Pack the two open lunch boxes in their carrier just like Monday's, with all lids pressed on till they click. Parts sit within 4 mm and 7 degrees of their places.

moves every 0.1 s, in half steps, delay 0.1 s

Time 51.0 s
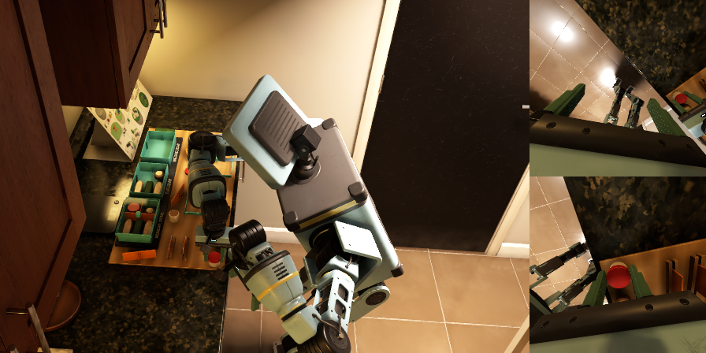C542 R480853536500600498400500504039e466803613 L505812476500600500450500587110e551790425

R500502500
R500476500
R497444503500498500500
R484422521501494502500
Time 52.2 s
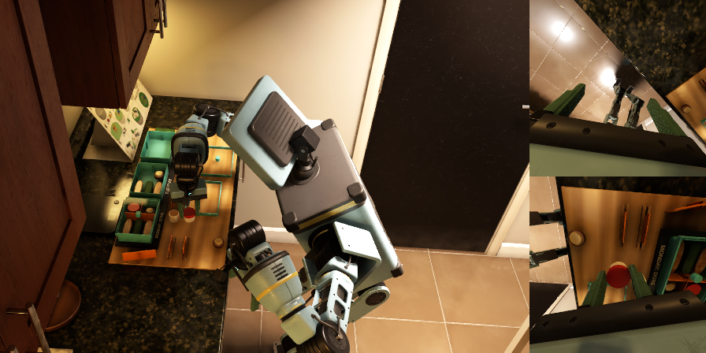C542 R454835573501600499404501470039e468795649 L505812476500600500450500587110e551791425

R425500604501472502500e521514573
R426500606500474500500e522512566
R425498604500472500500e523506557
R425500604503472501500
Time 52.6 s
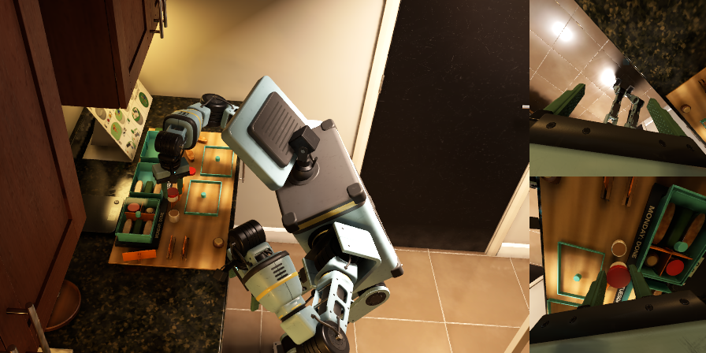C542 R438835596501600499412500452039e473798664 L505812476500600500450500587110e551791425

R425500604503472501500
R426502606500472500500
R425500604501472502500
R430504598501474502500
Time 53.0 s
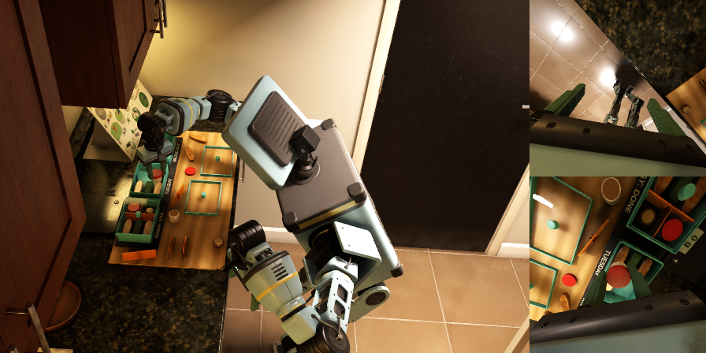C542 R422835619501600499424500435039e477799671 L505812476500600500450500587110e551791425

R438508587501476502500
R455514563501482502500
R475518535503490501500
R490512512
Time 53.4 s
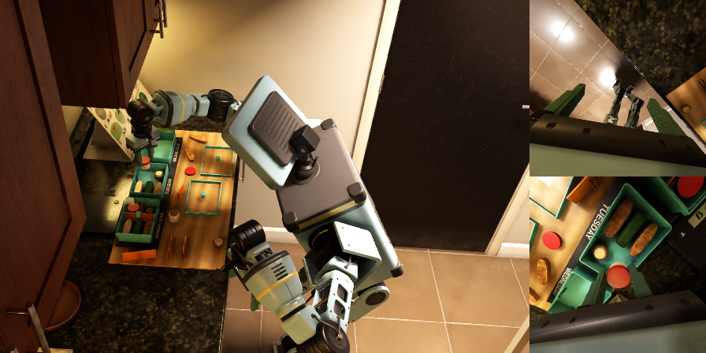C542 R413838634501600500433500426039e477801672 L505812476500600500450500587110e551791425

R496504501500498500500
hold
hold
R500512500
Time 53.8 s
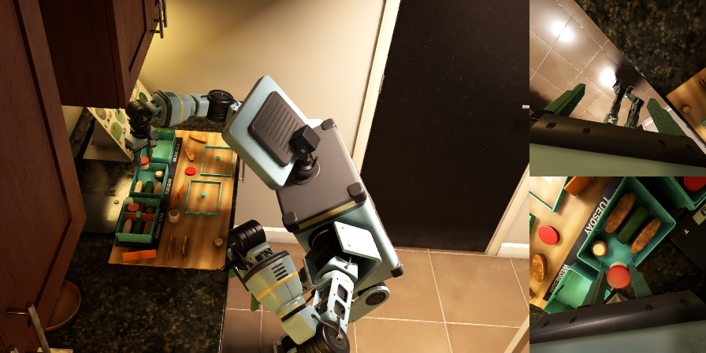C542 R412839634501600500434500425039e477801672 L505812476500600500450500587110e551791425

R500528500
R500546500
R500552500
R502544499e502512506
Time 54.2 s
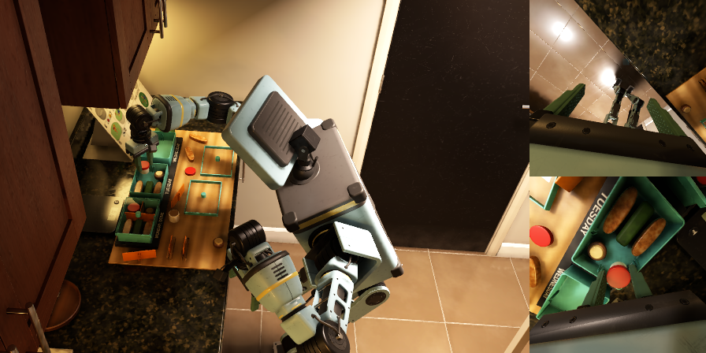C542 R412847634501600500434501425039e477805673 L505812476500600500450500587110e551791425

R500526500
R500512500
hold
hold
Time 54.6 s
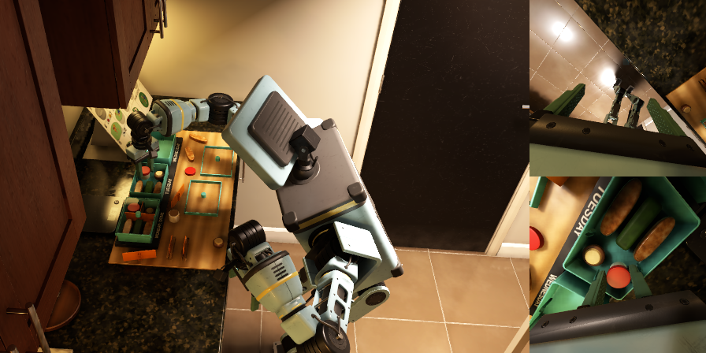C542 R412851634501600500434500425039e478805674 L505812476500600500450500587110e551791425

R500500500500500500510
R500500500500500500504
R500498500
R499482498
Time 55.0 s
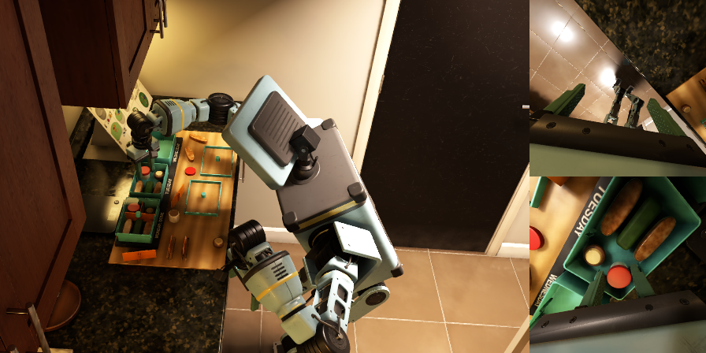C542 R412851634501600500434500425043e478805674 L505812476500600500450500587110e551791425

R500462496500502500500
R504446475500516500500
R507444450500534500496
R510460424502550499500
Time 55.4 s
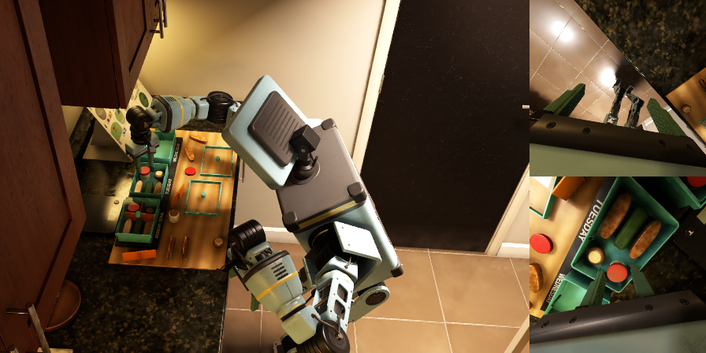C542 R413841629501600500425500434039e476801671 L505812476500600500450500587110e551791425

R510480407502562499497
R512494400500568500500
R514498399498570501497
R514500399500572500500
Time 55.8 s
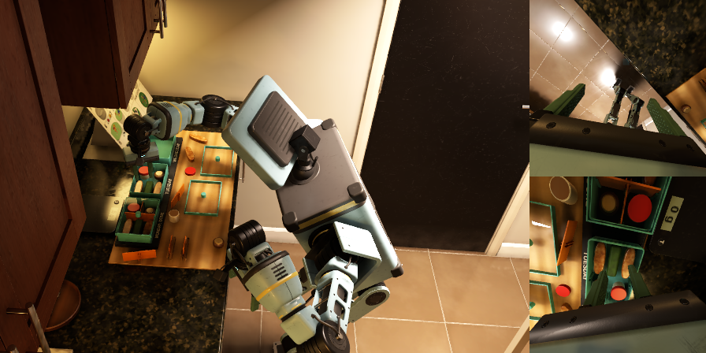C542 R416838608500600500403500476033e471800659 L505812476500600500450500587110e551791425

R513500397500572500497e477490432
R513500397500570500500e481490430
R514500399500570500497e484492427
R513500397498570501500e487492424
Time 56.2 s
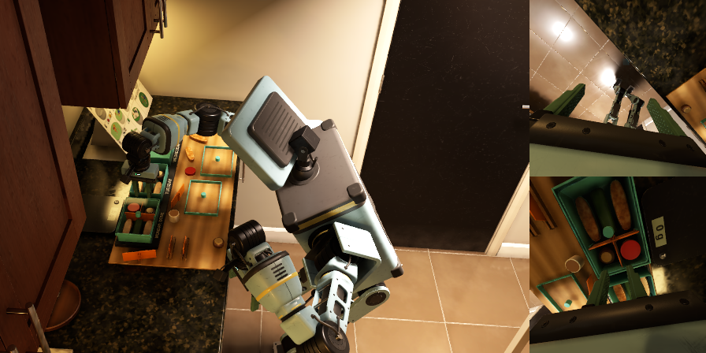C542 R418838586501600500404501528027e467798644 L505812476500600500450500587110e550791425

R513500397498570501497
R512502400500570500500
R511498398500570500497
R513500397500570500500
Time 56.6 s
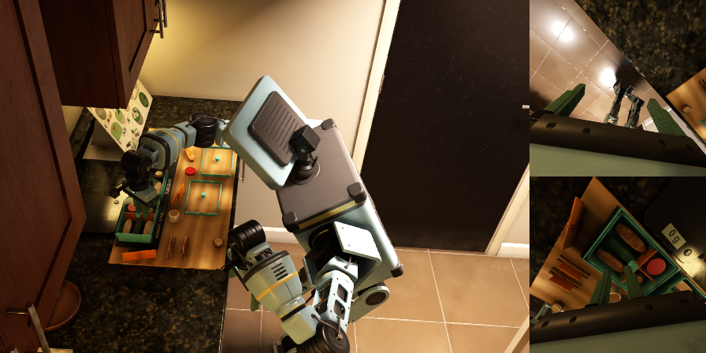C542 R421838564501600500431501572021e465796626 L505812476500600500450500587110e551791425

R514504399500570500497
R512514406500566500500
R509524416500558500500
R505532445500538500500
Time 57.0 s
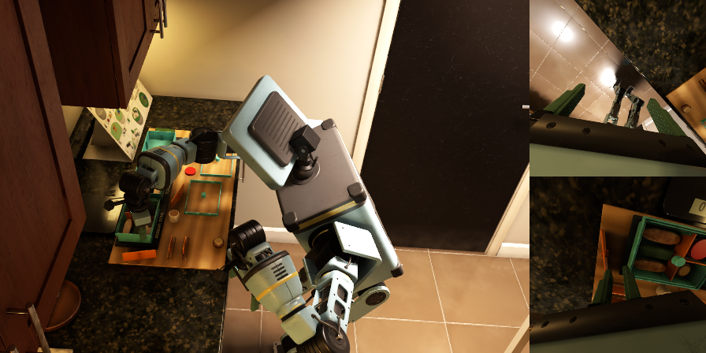C542 R424841544501600500472500596018e469797605 L505812476500600500450500587110e551791425

R503530473501518502500
R500518494499506503500
hold
hold
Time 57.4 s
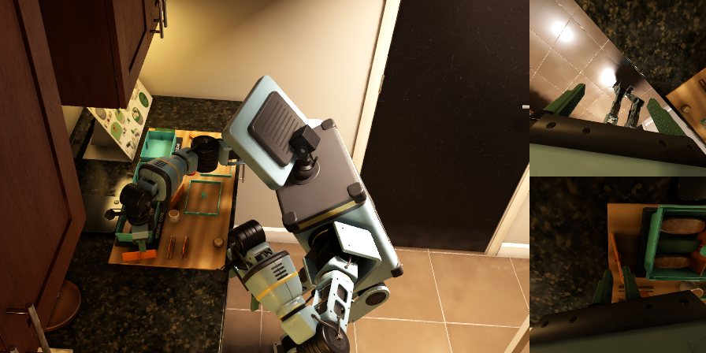C542 R424845540500600500480500598018e469799602 L505812476500600500450500587110e551791425

hold
R505510502500502500500
R508520505
R506532504
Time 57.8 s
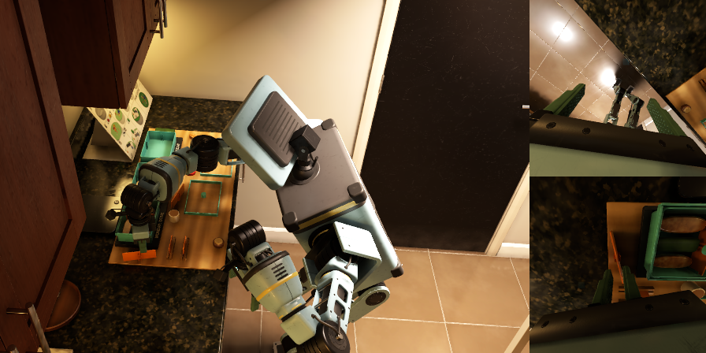C542 R425847541500600500481500598018e469800604 L505812476500600500450500587110e551791425

R501536502
R500524500
R500508500
hold
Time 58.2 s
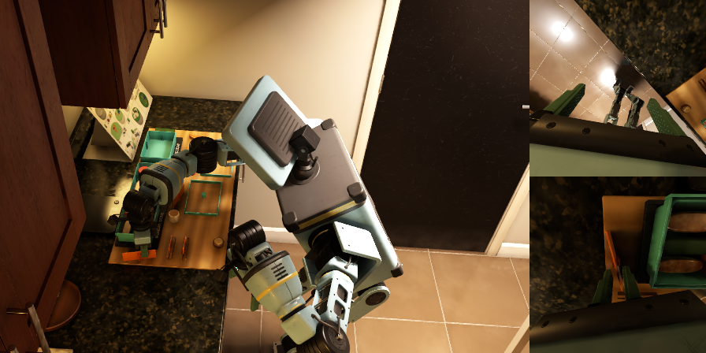C542 R425852541500600500481500598018e468803605 L505812476500600500450500587110e551791425

R500500500499502498481
R500500500
R502500499500500500500
hold
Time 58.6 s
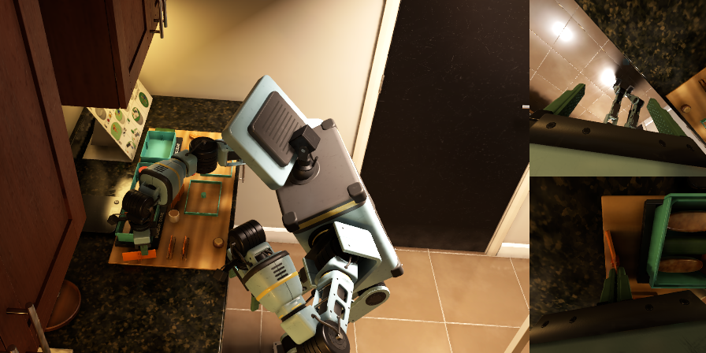C542 R425852541501600500482500598001e468803605 L505812476500600500450500587110e551791425

R500500500
hold
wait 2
R500488500
R500474500
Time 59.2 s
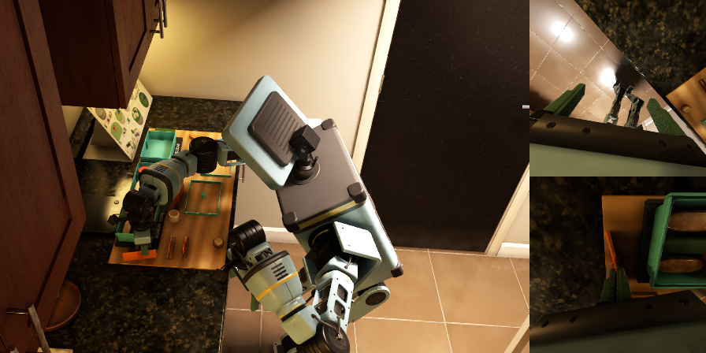C542 R425851541500600500481500598001e468802605 L505812476500600500450500587110e551791425

R500454500
R500438500
R500428500
R500432504
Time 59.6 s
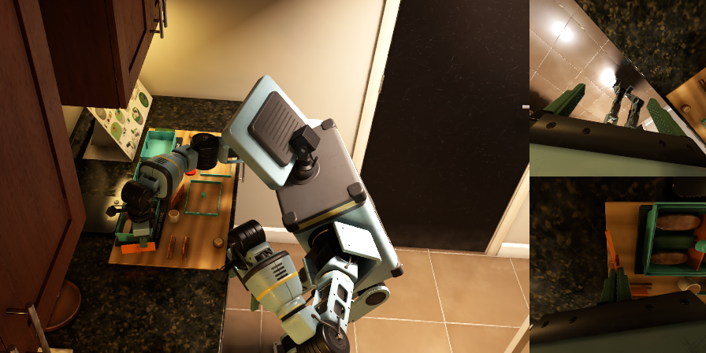C542 R425839541500600499481501598001e469796603 L505812476500600500450500587110e551791425

R498446529502502499500
R498462558502504499500
R496480593501508497500
R493490615500510496500
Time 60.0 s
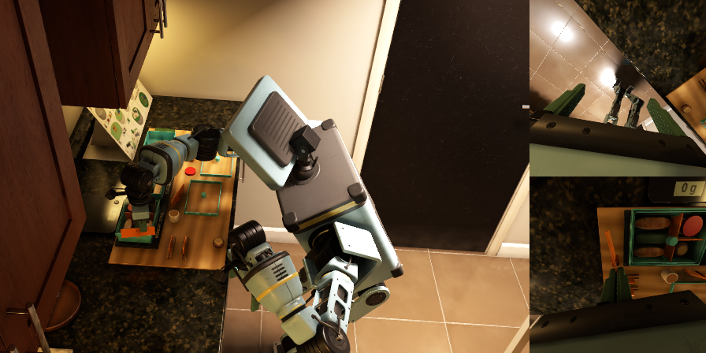C542 R425830552501600500484500599001e467791614 L505812476500600500450500587110e551791425

R495498625500510496500
R495500625500508496500
R495500625500508496500e509492612 Le500500500
R495500625500510496500e518488606
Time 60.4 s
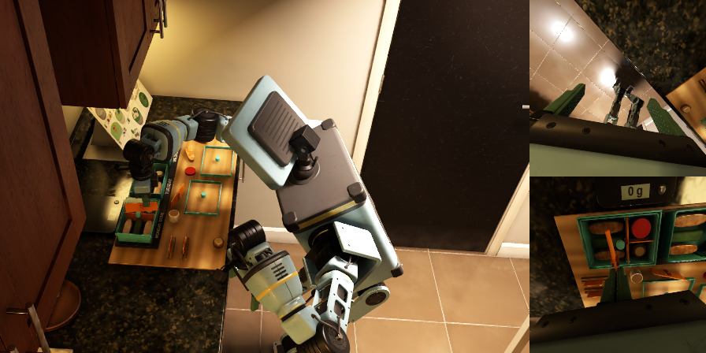C542 R424830579504600500491500600001e467792639 L505812476500600500450500587110e551791425

R494500624500510496500e524494600
R494502624500510496500
R494500624500510496500
R494504622501510497500
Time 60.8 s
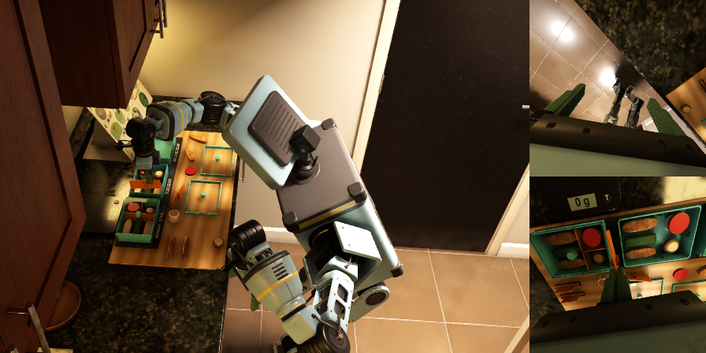C542 R422830606507600499499501600001e472792660 L505812476500600500450500587110e551790425

R495514613501508497500
R495524598501506497500
R498530563501504497500
R498530529
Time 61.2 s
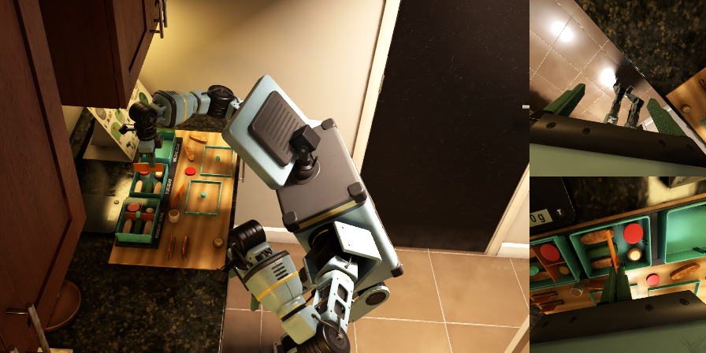C542 R422834626508600499504500600001e478796672 L505812476500600500450500587110e551790425

R498520507
hold
hold
R500500500500502500500
hold
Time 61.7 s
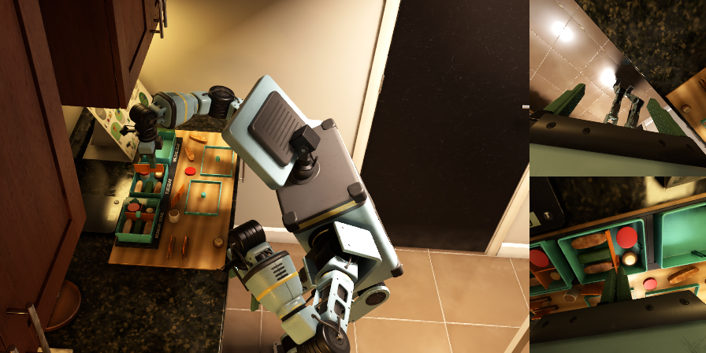C542 R422837627508600500504500600001e478797673 L505812476500600500450500587110e551790425

hold
hold
R501504497
R501508497
R502510499497498499500
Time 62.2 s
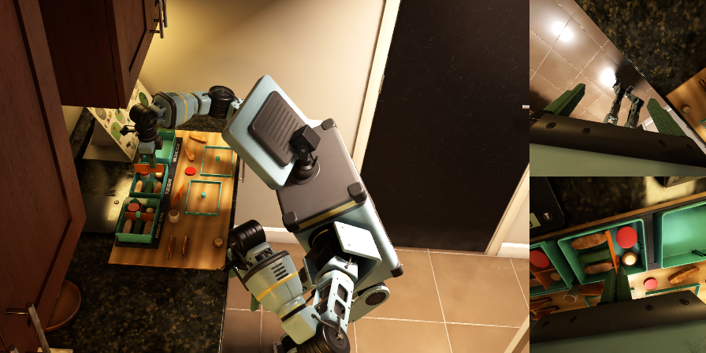C542 R422838627508600500505500600001e478797673 L505812476500600500450500587110e551790425

R500510500
R498508501500500500500
R496504500501500502500
R499504498500500506500
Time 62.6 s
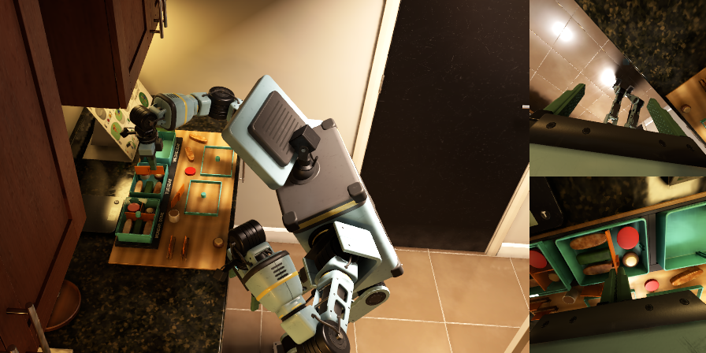C542 R422840627509600499504500600001e478798673 L505812476500600500450500587110e551790425

R502508499499500509500
R503510501499500509500
R503510501501500508500
R502510499500500506500
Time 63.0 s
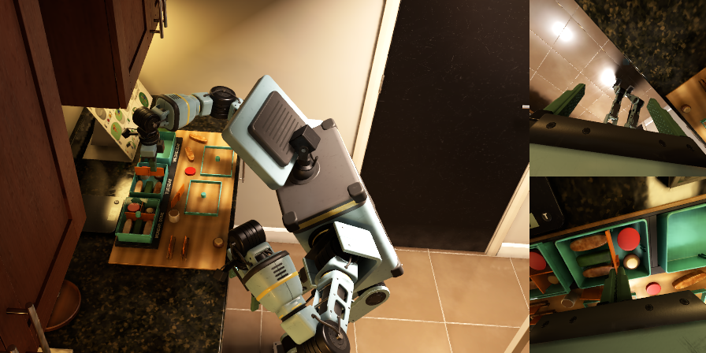C542 R422841627503600499504501600001e480799676 L505812476500600500450500587110e551790425

R502510499
R502512499
R500512500
R500512500
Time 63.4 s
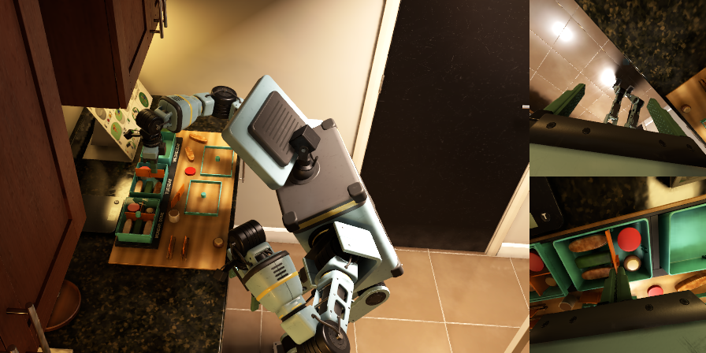C542 R422844627501600499504501600001e480800677 L505812476500600500450500587110e551790425

R500512500
R500512500
R500510500
R500510500
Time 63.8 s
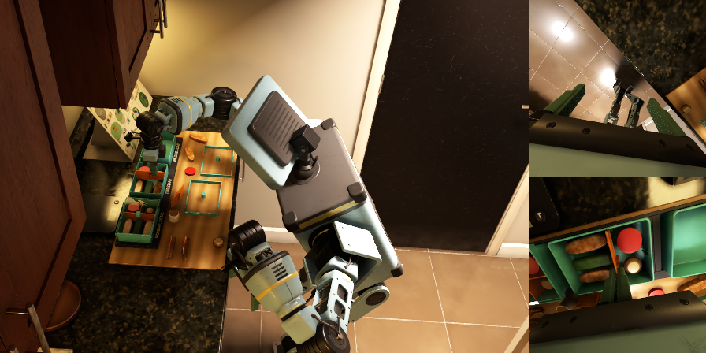C542 R422846627501600499504501600001e480801677 L505812476500600500450500587110e551790425

R500512500
R500512500
R502512499
R502512499
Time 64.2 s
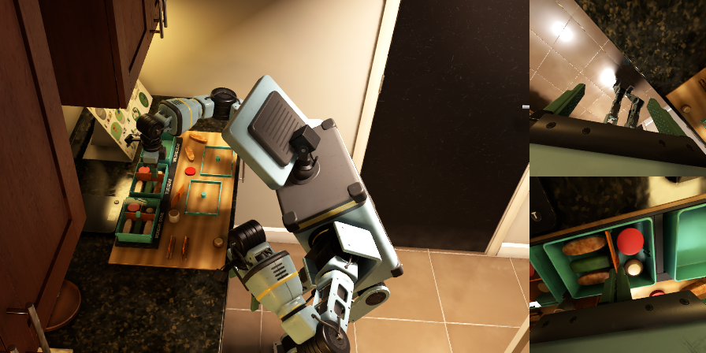C542 R422848627501600499504501600001e480802677 L505812476500600500450500587110e551790425

R500512500
R500508500
hold
hold
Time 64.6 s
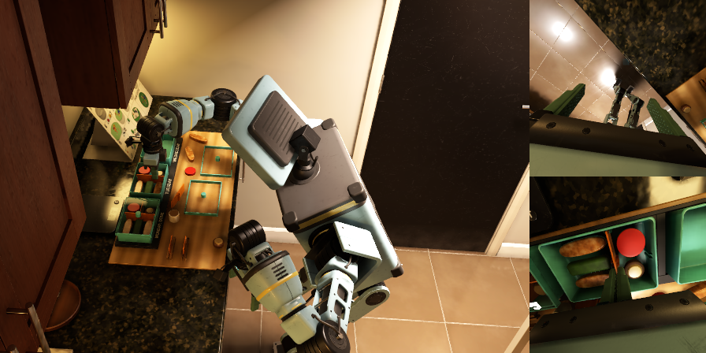C542 R422850627501600499504501600001e480803677 L505812476500600500450500587110e551790425

R500502500502500499511
hold
R500502500500500500500
hold
R500496500
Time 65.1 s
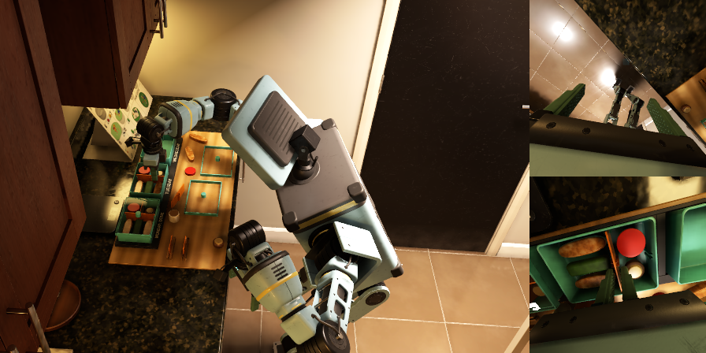C542 R422850627501600500504500600012e480803677 L505812476500600500450500587110e551790425

R500480500
R501464491500496500500
R510456464500480500500e492472484
R522460432500460500503
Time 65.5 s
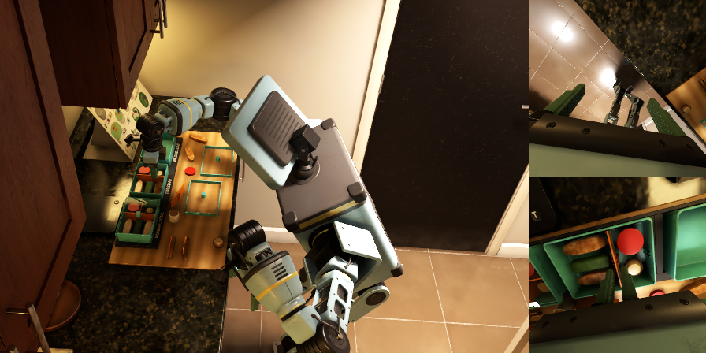C542 R422845626501600499501501600012e479800675 L505812476500600500450500587110e551791425

R530474402500442500500
R534490385500432500500
R537500380500428500500
R536500378500428500500
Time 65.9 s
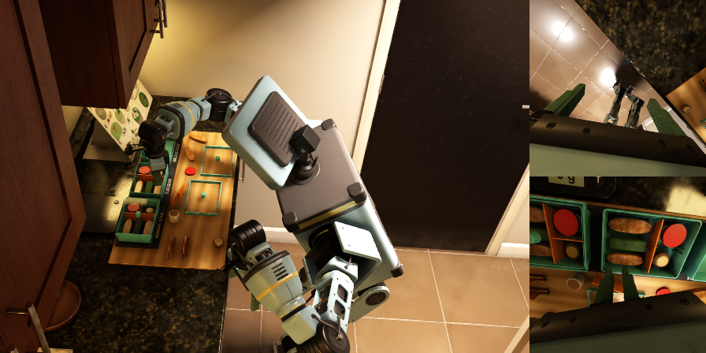C542 R429841604501600500459501591015e473798664 L505812476500600500450500587110e551791425

R536500378500428500500
R536500378500428500503
R536500378498428501500e478494412
R537502380498428501500e484492406
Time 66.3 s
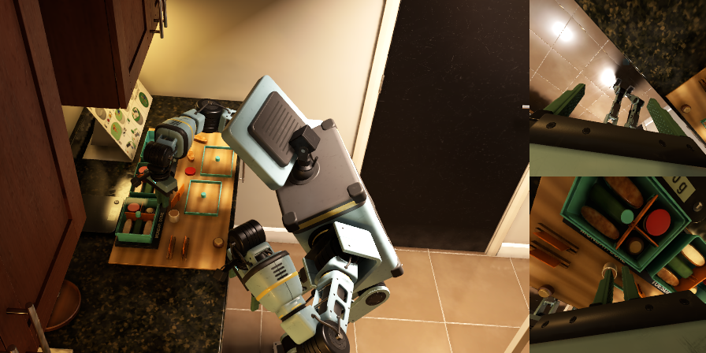C542 R437841578501600500417500556018e467797645 L505812476500600500450500587110e550791425

R535504387498432501500 Le500498500
R530506397498440501500
R521522430500458500500
R510510458498476501500
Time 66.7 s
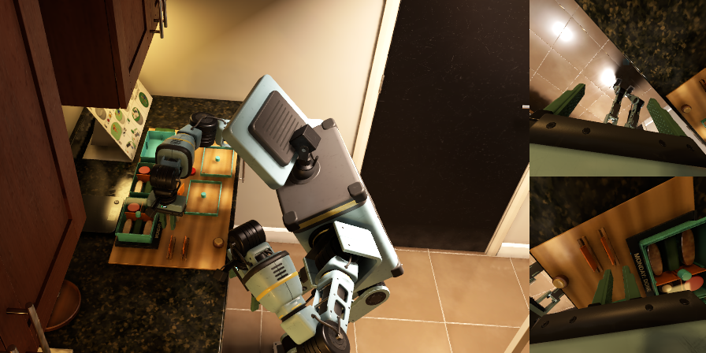C542 R444842554501600500401501512018e465798627 L505813476500600500450500587110e550791425

R505510483500490500500
hold
hold
hold
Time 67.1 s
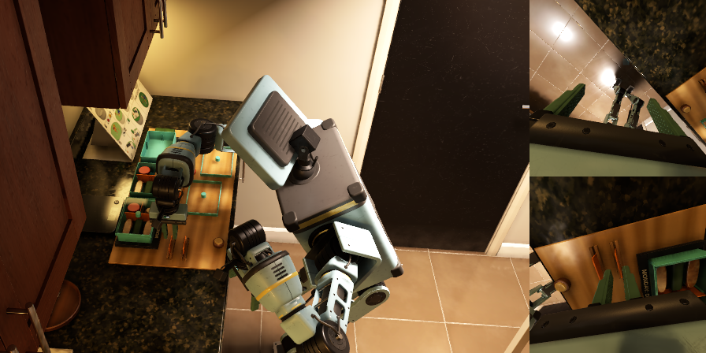C542 R445844551500600500400500505018e465798625 L505812476500600500450500587110e550791425

hold
R499516503
R499532503500498500500
R500536500
R500528500
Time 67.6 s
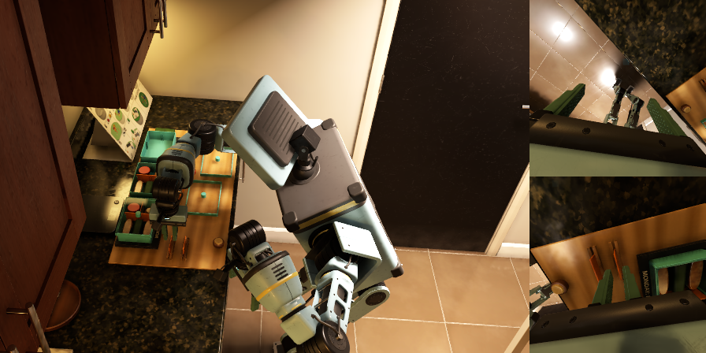C542 R444848551500600500400500505018e465801625 L505812476500600500450500587110e551791425

R500516500
hold
hold
R500500500500500500481
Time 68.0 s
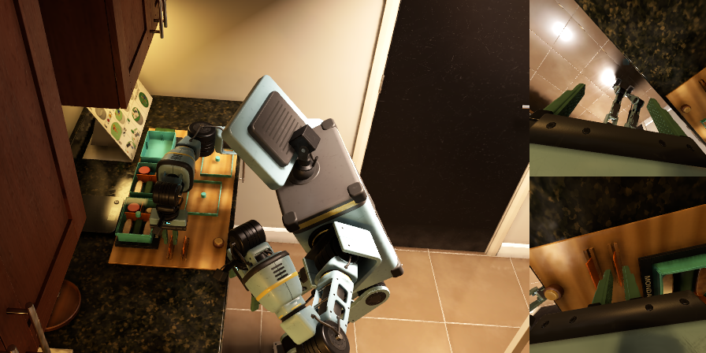C542 R444851551500600500400500505018e465802625 L505812476500600500450500587110e551791425

hold
hold
hold
hold
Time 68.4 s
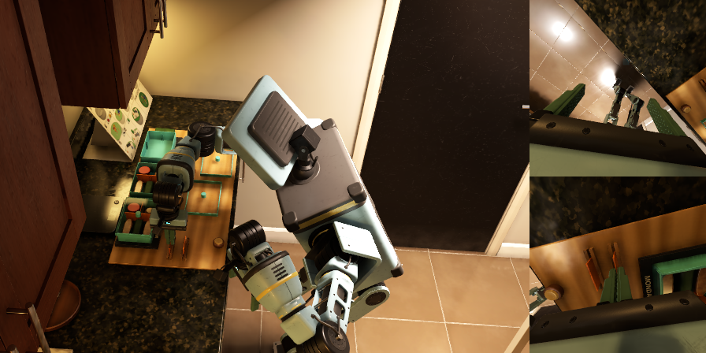C542 R444851551500600500400500505001e465802625 L505812476500600500450500587110e551791425

hold
R500482500
R499462503e503474501
R495436517e505458513
R489422540498500501500e505458530
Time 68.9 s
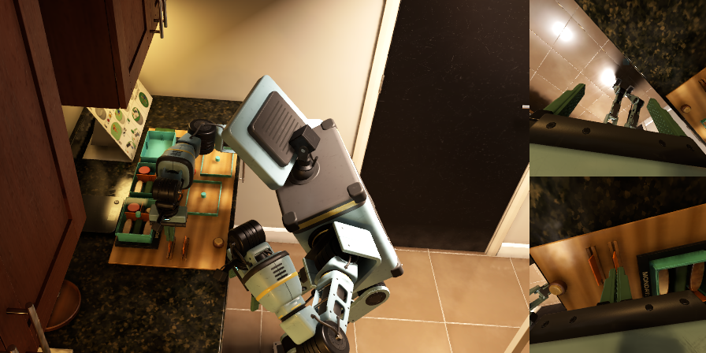C542 R444843553500600500400500504001e465797626 L505812476500600500450500587110e550791425

R476434575
R466462604497500499500
R463488618497500499500
R461496621496500500500
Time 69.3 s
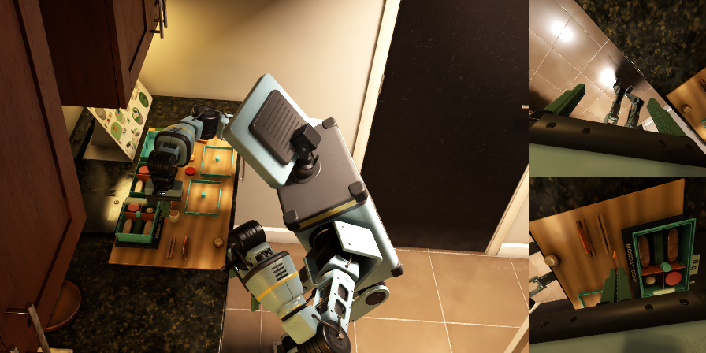C542 R438834573500600498400500504001e467794643 L505813476500600500450500587110e551790425

R461500621
R461500621498500501500
R461500621498500501500 L500500500
R461500621497500499500
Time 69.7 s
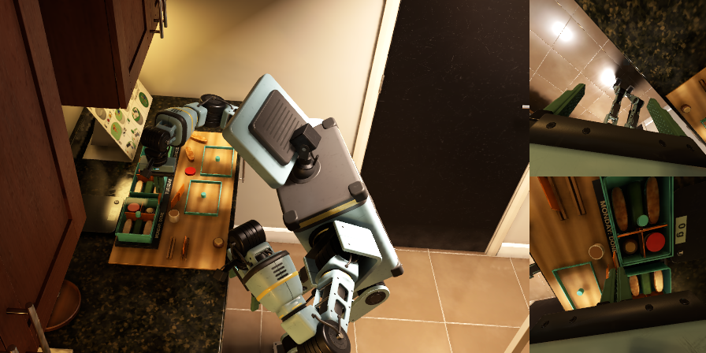C542 R429834599500600495400500504001e473797663 L505812476500600500450500587110e551790425

R461498621497500499500
R461500619496500501500
R463504614
R467508602498502501500
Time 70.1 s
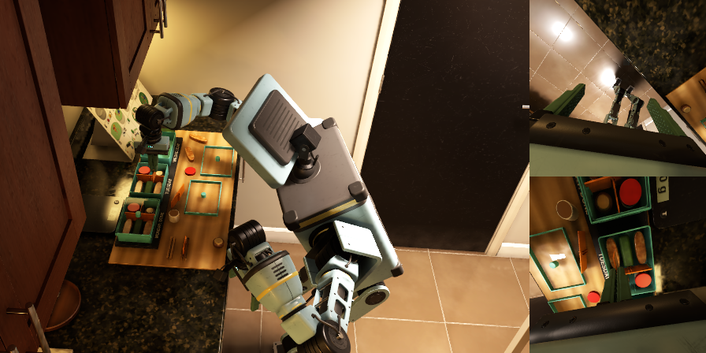C542 R421834625500600493400500504001e479799675 L505812476500600500450500587110e551790425

R478512572e515500524
R485516542500500500500
R494510517
hold
